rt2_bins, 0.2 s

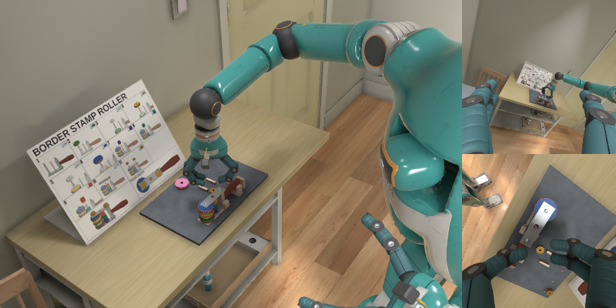R 396 -417 83, 1 0 -100, 92 -39 1, 31, tips 0 -25 130, 12 23 131, -12 23 131. L 389 162 392, 38 -92 -7, -83 -37 43, 126, tips 0 75 145, 12 -74 147, -12 -74 147. Base. Camera 689 583 993, -26 -74 -62, -93 37 -5

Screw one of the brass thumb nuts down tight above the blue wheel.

0 125 121 126 128 128 177 192 128 128 128 128 128 128 128 128 128 128 128 128 128 128 128 0 128 128 128 128 128 128 128 128 128 128 128 128
